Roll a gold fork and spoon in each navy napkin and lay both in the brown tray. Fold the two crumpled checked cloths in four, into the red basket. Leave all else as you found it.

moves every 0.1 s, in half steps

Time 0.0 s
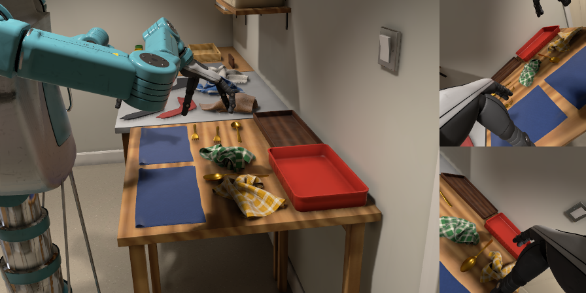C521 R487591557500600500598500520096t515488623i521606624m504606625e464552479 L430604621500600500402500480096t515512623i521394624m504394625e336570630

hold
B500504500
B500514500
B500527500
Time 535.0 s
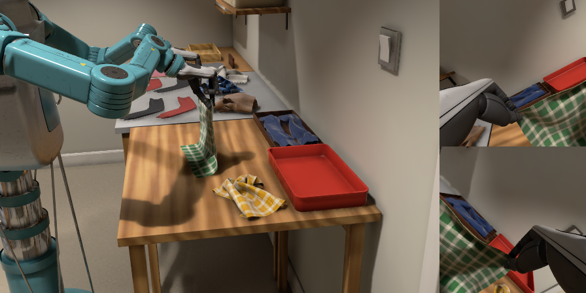C521 R490595583527596506594472520000t513539625i517550625m506545563e440562502 L477595641533593482408527473000t516460625i517449626m506455563e383584684

R523520505500500502500 L523520505
R523520505499500504500 L523520505500500502500
R521520505499500504500 L523522505499500504500
R521522505499500504500 L523522505499500504500
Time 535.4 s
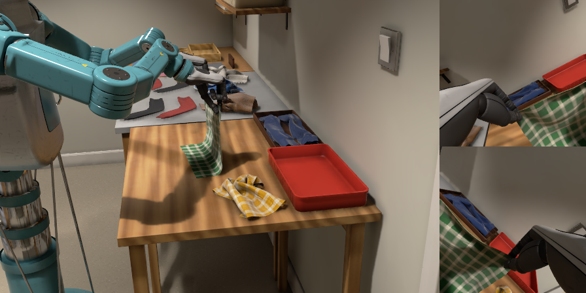C521 R495599584525597505594475521000t513539625i517550625m506545563e440564505 L483600642530593481407524473000t516460625i517449626m506455563e385584682

R523522505 L521520505499502504500
R523522505499500504500 L521520505
R521522505 L523520505500500502500
R521522505500500502500 L523522505499500504500
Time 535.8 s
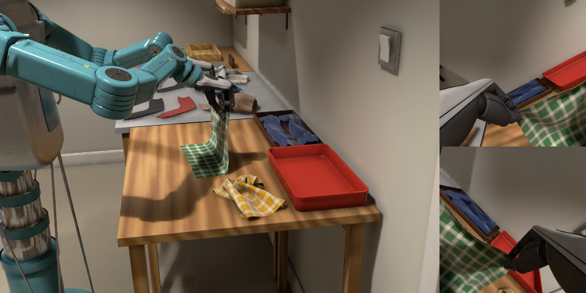C521 R500604585522597505595477521000t513539625i517550625m506545563e441565508 L487604643528594480406522473000t516460625i517449626m506455563e388584680

R524522503499500504500 L521522505
R523520505 L521522505500502502500
R521520505502500502500 L521522505500502502500
R520524504500500502500 L521522505499500504500
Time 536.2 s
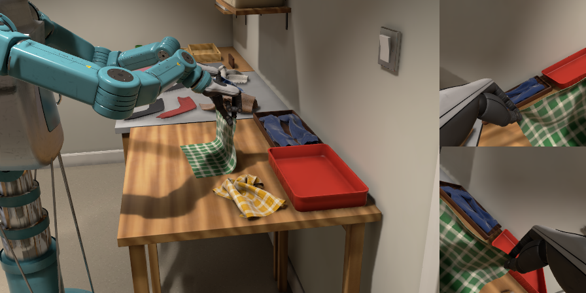C521 R504609586520598505596480521000t513539625i517550625m506545563e441566511 L492609644525594479405520474000t516460625i517449626m506455563e390583677

R521524505500500502500 L521524505
R521524505500500502500 L521524505500500502500
R520522504499500504500 L520524504
R520522504 L520522504500500502500
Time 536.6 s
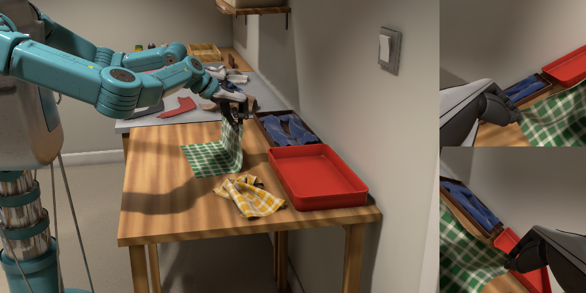C521 R509614587517598504596482521000t513539625i517550625m506545563e441567515 L496614645524595479405518474000t516460625i517449626m506455563e393583674

R520522504 L520522504
R512516503 L512514503500502502500
hold
hold
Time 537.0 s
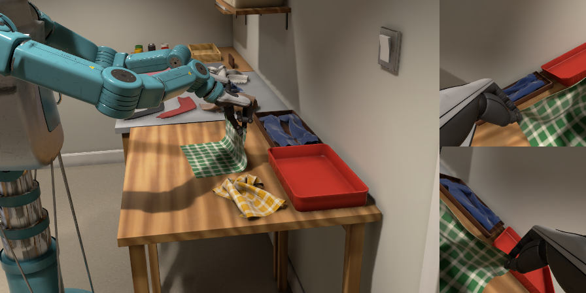C521 R511616587517598504596482521000t513539625i517550625m506545563e440567518 L498617645522595478405517475000t516460625i517449626m506455563e395582672

hold
R500500500500500502500
hold
L500500500
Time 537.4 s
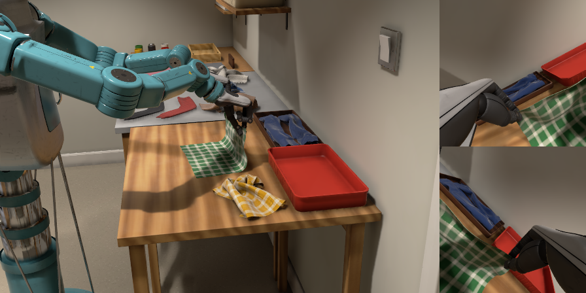C521 R511616587517599504596483521000t513539625i517550625m506545563e440567518 L498617645522595478405517475000t516460625i517449626m506455563e395582672

hold
hold
R493504496502502492500e499502485 L488504497501498494500e485508511
R483508494503502486500 L475506492503496488500
R477510493504500482500 L469508491503496488500
